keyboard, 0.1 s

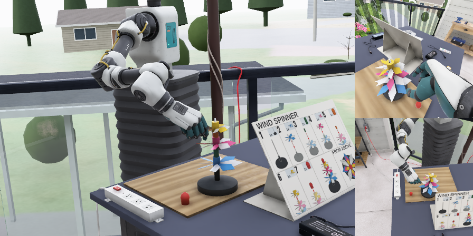R 39 380 1304, 23 89 39, 86 0 -51, 23, tips 15 20 124, 15 74 125, 7 44 74, -10 40 66, -21 40 59. Base. Camera 595, -1 24 97, 100 6 0

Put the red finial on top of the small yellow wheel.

> a8 f18 s3 k3 j2 z2
